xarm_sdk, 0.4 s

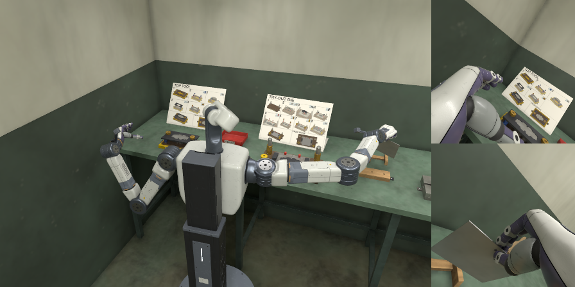R 616 -779 200, 52 -33 -79, 67 -41 62, 0, tips 15 37 123, 23 48 125, 8 48 124, -10 41 59, -22 41 53. L 269 518 255, 84 -49 -23, -54 -79 -28, 96, tips 15 12 123, 21 -106 124, 4 -106 125, -13 -107 122, -28 -104 102. Base. Camera -1114 -387 1075, 83 27 -50, 29 -96 -3
right.set_servo_cartesian([615.8, -779.5, 200.2, 142.0, 0.6, 57.9])
right.set_gripper_position(0)
right.move_thumb(15.2, 36.8, 123.5)
right.move_index(23.2, 48.2, 124.5)
right.move_middle(7.9, 48.1, 124.4)
right.move_ring(-9.7, 41.3, 59.0)
right.move_little(-21.6, 40.8, 53.3)
left.set_servo_cartesian([268.8, 518.4, 254.5, -129.9, -68.6, -82.4])
left.set_gripper_position(850)
left.move_thumb(15.0, 12.0, 123.1)
left.move_index(21.1, -105.6, 124.2)
left.move_middle(4.0, -106.2, 125.3)
left.move_ring(-12.6, -106.9, 121.5)
left.move_little(-28.2, -104.4, 102.2)
base.move(0.0, 0.0, 0.0)

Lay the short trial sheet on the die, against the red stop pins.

right.set_servo_cartesian([586.9, -696.4, 242.1, 140.7, 2.8, 64.9])
right.move_thumb(16.2, 59.3, 113.5)
right.move_index(19.7, 38.2, 119.8)
right.move_middle(4.4, 36.8, 117.6)
right.move_ring(-10.6, 42.2, 58.2)
right.move_little(-21.4, 41.2, 52.9)
left.set_servo_cartesian([268.2, 518.6, 254.7, -129.9, -68.6, -82.5])
base.move(-0.1, 0.0, 0.0)
